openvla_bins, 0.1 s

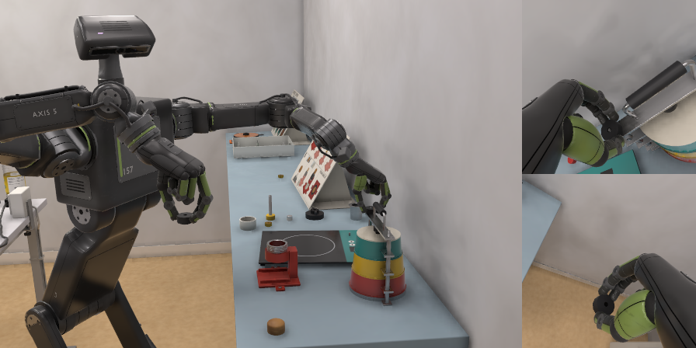R -131 68 973, 4 97 25, 98 1 -19, 21, tips 15 28 124, 24 63 126, 6 64 125, -11 43 56, -22 42 51. L 287 88 1470, 3 96 27, -100 3 -2, 21, tips 18 -30 124, 24 -64 125, 6 -67 125, -10 -40 62, -21 -39 56. Base. Camera 664, -3 -97 -26

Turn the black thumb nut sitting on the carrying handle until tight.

128 128 128 128 128 128 16 128 128 128 128 128 128 128 128 128 128 128 128 128 128 128 127 128 128 130 164 138 16 128 133 130 128 126 128 128 125 129 128 128 128 128 128 128 128 128 128
